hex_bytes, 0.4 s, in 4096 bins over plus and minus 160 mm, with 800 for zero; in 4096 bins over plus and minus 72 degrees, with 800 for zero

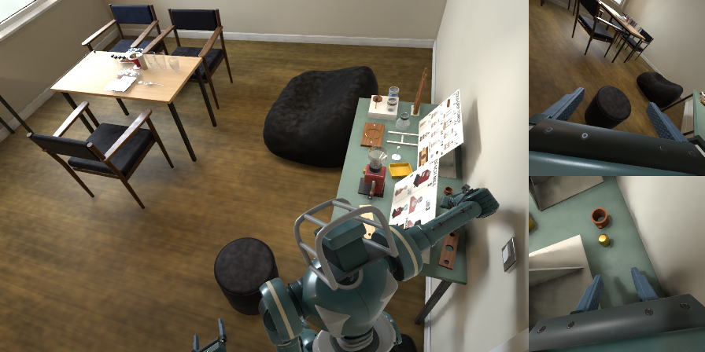R 706 1419 899, 20 89 41, 89 0 -45, 50. L -401 1360 374, -27 35 90, 86 -32 39, 110. Base. Camera 2224, -10 76 64, 99 13 0

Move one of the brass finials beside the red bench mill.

9487A98C97F485B8098BD800800800800800800000800800800
